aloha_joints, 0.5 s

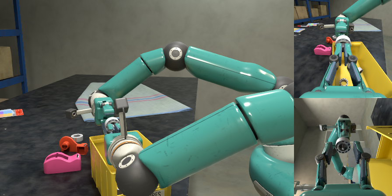R joints 31 54 64 63 98 -37, 579 -266 211, 18 98 0, 0 0 -100, 47. L joints -16 76 51 77 74 59, 581 -216 207, -17 -99 0, -99 17 0, 4. Torso joints 528. Camera 791 421 444, -41 -88 -23, -91 42 0
[-0.277, 1.328, 0.898, 1.349, 1.285, 1.027, 0.04, 0.550, 0.936, 1.121, 1.099, 1.710, -0.648, 0.48, 0.528]

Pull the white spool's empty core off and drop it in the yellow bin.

[-0.277, 1.328, 0.899, 1.349, 1.286, 1.026, 0.00, 0.542, 0.932, 1.135, 1.101, 1.700, -0.654, 0.51, 0.528]
